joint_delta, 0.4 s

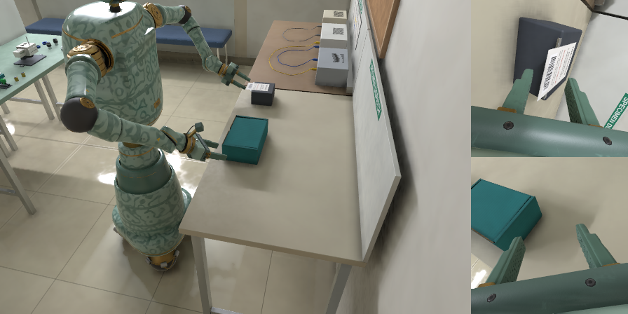R joints 98 67 -134 116 -29 -18 -61, 489 -244 158, 68 52 -52, 61 -79 0, 68. L joints 33 80 -77 109 -30 -42 44, 454 429 89, 89 0 -46, 46 0 89, 43. Torso joints 379. Base. Camera 772 -1173 919, -18 75 -63, 98 22 -2

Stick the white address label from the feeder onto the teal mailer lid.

R499500500500500500500500 L545489463484510506494500 B500500500
